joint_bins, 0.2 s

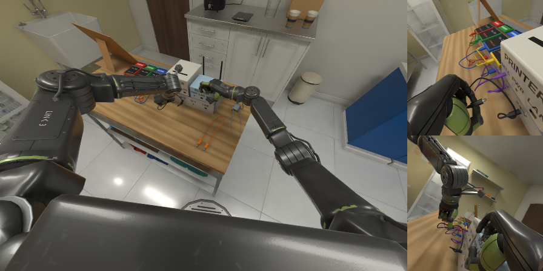R joints 50 7 -39 53 112 -49 -72, 611 76 156, 13 71 -69, 31 63 71, 17, tips 17 24 106, 17 69 108, 7 44 74, -10 40 66, -21 39 59. L joints 86 32 -109 78 52 -79 142, 619 262 88, 30 -12 -95, -23 -97 5, 0, tips 19 -35 106, 19 -54 107, 7 -45 63, -10 -43 56, -22 -42 51. Torso joints 470. Base. Head 7 57. Camera 94 10 605, 54 7 -84, 12 -99 0

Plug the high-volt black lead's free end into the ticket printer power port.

128 128 128 128 128 128 128 47 128 128 128 128 128 128 128 128 128 128 128 128 128 128 128 125 115 132 103 132 132 117 0 128 128 128 128 128 128 128 128 128 128 128 128 128 128 128 128 128 128 128 128 128
